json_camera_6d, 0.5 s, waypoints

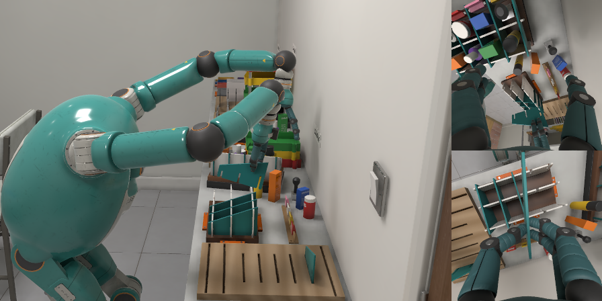R 83 45 1643, -18 88 45, 25 -40 88, 0, tips 0 -6 144, 12 9 146, -12 9 146. L 169 -62 1866, -11 98 18, 86 18 -48, 126, tips 0 75 145, 12 -74 147, -12 -74 146. Base. Camera 754, 2 -94 -33
{"right": {"position": [0.083, 0.045, 1.643], "rotation": [-0.951, -0.269, 0.152, 0.254, -0.397, 0.882], "gripper": 0.000, "thumb": [0.000, -0.006, 0.144], "index": [0.012, 0.009, 0.146], "middle": [-0.012, 0.009, 0.146]}, "left": {"position": [0.169, -0.062, 1.866], "rotation": [0.503, -0.102, 0.858, 0.858, 0.180, -0.482], "gripper": 0.126, "thumb": [0.000, 0.075, 0.145], "index": [0.012, -0.074, 0.147], "middle": [-0.012, -0.074, 0.146]}, "base": [0.000, 0.000, 0.000]}

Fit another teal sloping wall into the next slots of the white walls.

{"right": {"position": [0.065, 0.032, 1.702], "rotation": [-0.972, -0.225, -0.070, 0.031, -0.416, 0.909], "gripper": 0.000, "thumb": [0.000, 0.014, 0.132], "index": [0.012, -0.008, 0.137], "middle": [-0.012, -0.010, 0.137]}, "left": {"position": [0.169, -0.061, 1.866], "rotation": [0.503, -0.101, 0.858, 0.858, 0.180, -0.482], "gripper": 0.126, "thumb": [0.000, 0.075, 0.145], "index": [0.012, -0.074, 0.146], "middle": [-0.012, -0.074, 0.147]}, "base": [0.000, 0.000, 0.000]}
